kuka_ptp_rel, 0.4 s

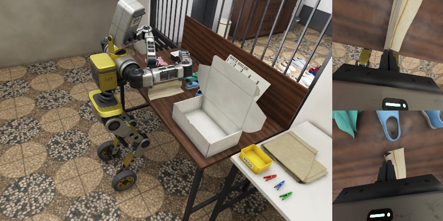R joints 94 13 -101 75 97 -81 62, 500 -30 864, 0 0 -100, -2 -100 0, 2. L joints 99 7 -102 122 92 -76 112, 249 -24 863, 0 0 -100, -3 -100 0, 2. Torso joints 344. Base. Camera -437 -1236 1824, 44 63 -64, 86 -51 8

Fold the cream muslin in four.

R: PTP_REL {A1 -3.45, A2 -4.68, A3 0.09, A4 -4.64, A5 -2.24, A6 1.30, A7 0.49}
R: GRIP(0.5)
L: PTP_REL {A1 -2.18, A2 4.02, A3 -4.29, A4 3.33, A5 -5.17, A6 2.11, A7 0.01}
L: GRIP(0.0)
SET_torso({t1 1.3})
